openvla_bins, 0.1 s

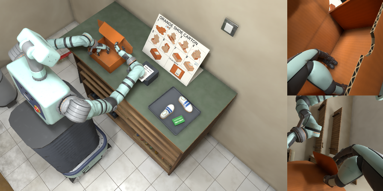R -152 -319 1650, -25 -80 55, -68 -26 -69, 41, tips 13 16 104, 18 70 106, 3 69 105. L -287 -299 1833, -3 47 88, -93 30 -20, 52, tips 12 -6 104, 18 -72 105, 4 -70 105. Base. Camera 1503, 4 -47 -88

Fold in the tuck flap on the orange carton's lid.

134 136 126 118 121 132 190 128 126 128 128 129 128 128 129 128 128 128 128 128 128 128 163 128 128 128 128 128 128 128 128 128 128 128 128
